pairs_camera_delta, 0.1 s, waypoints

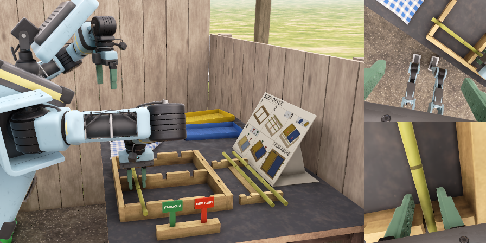R -155 215 1298, 1 96 28, -97 7 -23, 34. L -282 -143 1415, 0 96 28, 57 23 -79, 110. Base. Camera 600, 1 -96 -28

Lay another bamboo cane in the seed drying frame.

R: position x=+9 y=-30 z=-7 rotation rx=+0.2 ry=+0.3 rz=+0.1 | L: position x=-1 y=+0 z=+0 rotation rx=+0.0 ry=+0.0 rz=+0.1
